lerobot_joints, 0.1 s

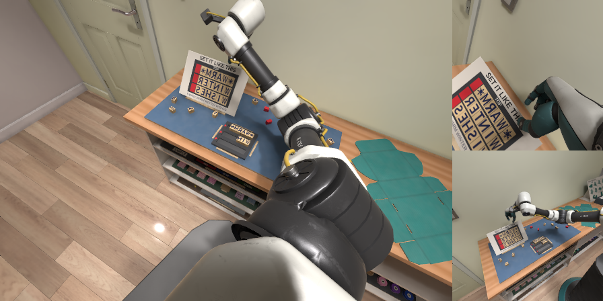R joints 32 56 101 25 -90 48, 513 -571 213, 14 -8 -99, 67 -73 16, 16, tips 15 25 124, 15 68 125, 7 44 74, -10 40 66, -21 39 59. Torso joints 267. Base. Head -47 52. Camera 90 -60 567, 34 -45 -83, -73 -68 7
{"j1.pos": 31.9, "j2.pos": 55.6, "j3.pos": 100.6, "j4.pos": 24.7, "j5.pos": -90.2, "j6.pos": 47.7, "grip.pos": 16, "thumb_x.pos": 15.1, "thumb_y.pos": 25.4, "thumb_z.pos": 124.2, "index_x.pos": 15.2, "index_y.pos": 68.2, "index_z.pos": 125.4, "middle_x.pos": 6.6, "middle_y.pos": 43.7, "middle_z.pos": 74.1, "ring_x.pos": -9.7, "ring_y.pos": 40.1, "ring_z.pos": 65.8, "little_x.pos": -21.4, "little_y.pos": 38.8, "little_z.pos": 59.2, "t1.pos": 266.6, "forward.pos": 0.0, "left.pos": 0.0, "turn_left.pos": 0.0, "pan.pos": -47.0, "tilt.pos": 52.1}

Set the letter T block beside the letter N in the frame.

{"j1.pos": 34.3, "j2.pos": 58.7, "j3.pos": 85.9, "j4.pos": 37.4, "j5.pos": -72.7, "j6.pos": 33.8, "grip.pos": 16, "thumb_x.pos": 14.9, "thumb_y.pos": 25.2, "thumb_z.pos": 124.2, "index_x.pos": 15.2, "index_y.pos": 67.7, "index_z.pos": 125.4, "middle_x.pos": 6.5, "middle_y.pos": 43.9, "middle_z.pos": 74.2, "ring_x.pos": -9.8, "ring_y.pos": 40.1, "ring_z.pos": 65.4, "little_x.pos": -21.2, "little_y.pos": 38.8, "little_z.pos": 59.3, "t1.pos": 266.5, "forward.pos": 0.0, "left.pos": 0.0, "turn_left.pos": 0.0, "pan.pos": -47.0, "tilt.pos": 52.1}
